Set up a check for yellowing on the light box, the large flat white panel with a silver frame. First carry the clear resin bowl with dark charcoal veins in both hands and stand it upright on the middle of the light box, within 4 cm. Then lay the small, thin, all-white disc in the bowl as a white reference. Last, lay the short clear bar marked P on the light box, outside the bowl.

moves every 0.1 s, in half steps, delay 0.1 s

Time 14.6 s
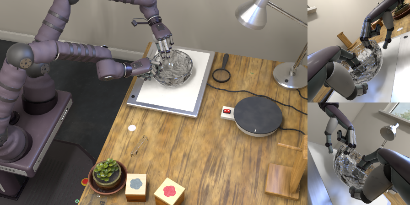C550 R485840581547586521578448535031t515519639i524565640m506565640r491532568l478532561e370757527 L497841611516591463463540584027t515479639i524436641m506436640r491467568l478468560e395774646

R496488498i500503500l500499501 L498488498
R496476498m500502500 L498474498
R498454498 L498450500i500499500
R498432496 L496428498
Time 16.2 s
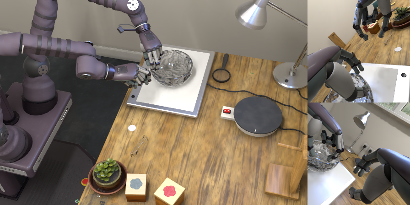C550 R472814541542590510589457514036t514517639i524568640m506567640r491532570l478531562e342747528 L482824575508597477454524585036t515484639i523432641m506433640r491468570l478469562e383753626

R452472357500528512500 L440520354516492510500
R452472355498528512500 L440518352516492510500
R452472355498526512500e474500505 L440518352516492510500
R454472355498526512500 L440520352516494510500
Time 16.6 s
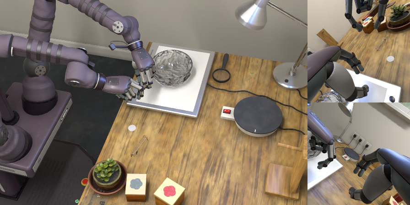C550 R465810519538593505593462500036t514517639i524568640m506567640r491532570l478531562e335746528 L473827553502599486449513585036t515484639i523432641m506433640r491468570l478469562e382749620

R454470357500526512500 L442524356514494510500
R454472357500526512500 L446530364514494508500
R452472357500528512500 L453542385512494506500
R452472357498528512500 L461556407508494504500e547512469
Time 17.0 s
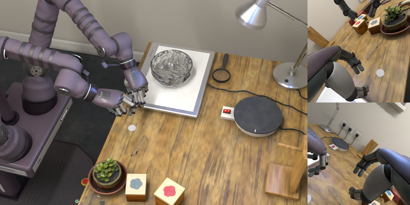C550 R458806497532595500594468488036t514517639i524568640m506567640r491532570l478531562e332745527 L465832533496600494446503584036t515484639i523432641m506433640r491468570l478469562e386750615

R452470357498528512500 L472570435
R454470357498526512500 L481574457502498502500
R454472357500526512500 L489564478
R454474361500524510500 L490546486
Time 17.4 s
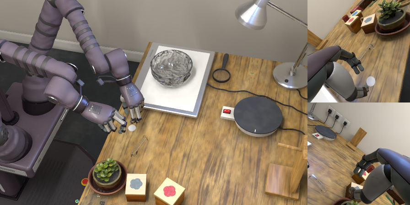C550 R451802475526596495593474474036t514517639i524568640m506567640r491532570l478531562e333745526 L461842522494600497444499583036t515484639i523432641m506433640r491468570l478469562e393752611

R458476373500522510500 L494526494
R463480391500518508500
R472484417500514506500 L498504500
R480490445
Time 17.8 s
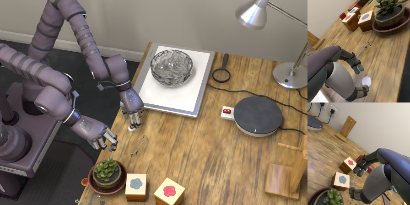C550 R445798456520598493591478464036t514517639i524568640m506567640r491532570l478531562e336744521 L460847521494600497444499583036t515484639i523432641m506433640r491468570l478469562e396752609

R487494470
R492496486498502500500
hold
hold
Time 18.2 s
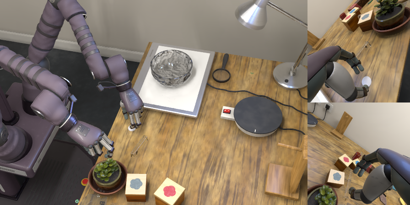C550 R443798450519598492590479462036t514517639i524568640m506567640r491532570l478531562e338743519 L460847521494600497444499583036t515484639i523432641m506433640r491468570l478469562e396752609

hold
L498504500
L500510500
L500522500
L500532500
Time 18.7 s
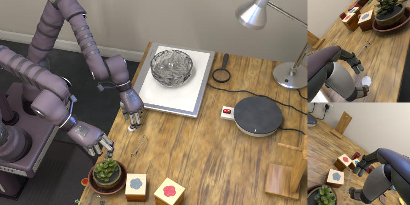C550 R443798450519598492590479462036t514517639i524568640m506567640r491532570l478531562e338743519 L460847521494600497444499583036t515484639i523432641m506433640r491468570l478469562e396753609

L500538500
L500540500
L500534500
L500526500
